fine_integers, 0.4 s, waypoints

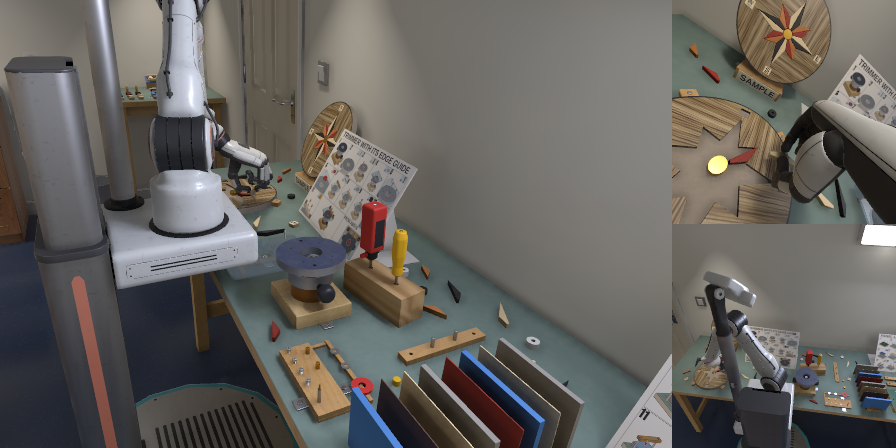R 339 407 869, 9 -3 -100, 98 -20 9, 1, tips 25 49 154, 26 80 156, 9 62 100, -14 58 89, -30 56 81. Base. Camera -112 -1015 1434, 43 80 -41, 89 -45 4
33853,40713,86915,23704,19399,838,60,2454,4866,15430,2589,7955,15645,938,6157,9955,-1412,5826,8872,-2999,5584,8056,0,0,0

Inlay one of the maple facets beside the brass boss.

31097,45606,86240,23114,20212,911,0,2408,5025,15378,2598,7811,15602,931,6153,9940,-1426,5850,8832,-2971,5632,8006,-9,-2,-2
